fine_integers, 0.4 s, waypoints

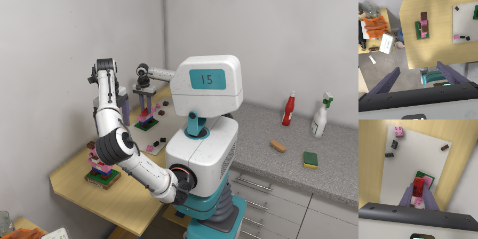R 551 -350 128, -1 0 -100, 100 10 -1, 31. L 331 173 379, 0 0 -100, 0 -100 0, 128. Base. Camera -286 838 1004, 39 -74 -55, -89 -46 0
55139,-34995,12765,-21043,-23190,89,3070,33070,17271,37940,31401,25,22,12800,0,0,0

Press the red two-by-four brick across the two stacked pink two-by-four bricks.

57540,-37804,11813,-23735,-20600,-57,8,33081,17276,37932,31399,24,7,12800,-9,2,0
